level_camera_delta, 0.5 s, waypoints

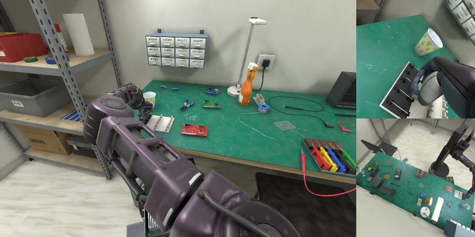R -162 428 619, 6 100 -1, 22 0 97, 0, tips 15 33 90, 16 42 92, 5 37 59, -8 34 53, -18 33 48. Base. Head -54 36. Camera 447, 0 57 82, 100 0 0

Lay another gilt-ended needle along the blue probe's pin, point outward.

R546438487500502500500t501504498i501496498m500500495r500500496l501501496 B500500500
